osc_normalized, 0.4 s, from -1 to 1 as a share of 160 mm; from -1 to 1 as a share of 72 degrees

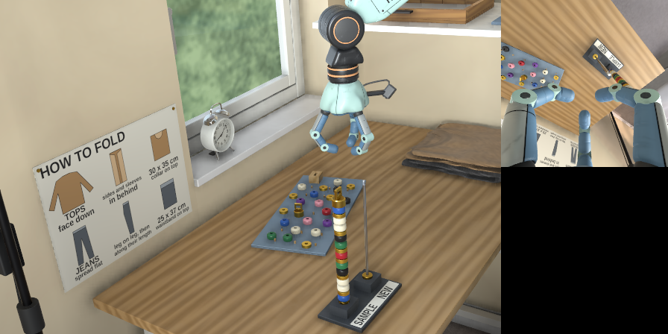R 343 307 303, 0 0 -100, -17 99 0, 34, tips 0 -25 132, 22 13 132, -21 12 132. Base. Camera -259 1373 817, 57 -72 -40, -80 -59 -10

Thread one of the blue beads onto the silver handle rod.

[0.478, -0.219, -0.268, -0.001, 0.001, 0.112, 0.52, 0.000, 0.000, 0.000, 0.000, 0.000, 0.000, 0.000, 0.000, 0.000, 0.000, 0.000, 0.000]
